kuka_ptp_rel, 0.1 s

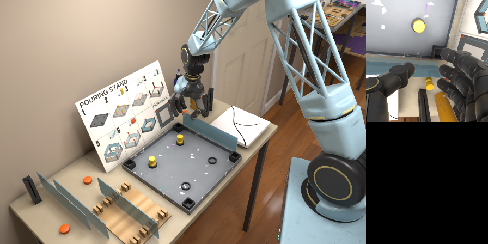R joints 28 32 -8 111 12 31 -30, 600 -354 129, 12 -4 -99, 96 -24 13, 40, tips 0 -33 176, 30 31 178, 0 31 178, -30 30 178. Torso joints 550. Base. Camera 251 622 897, 27 -73 -62, -94 -35 0

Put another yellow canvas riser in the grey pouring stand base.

PTP_REL {A1 2.01, A2 1.53, A3 0.09, A4 -3.43, A5 -0.58, A6 2.96, A7 -2.13}
GRIP(40.3)
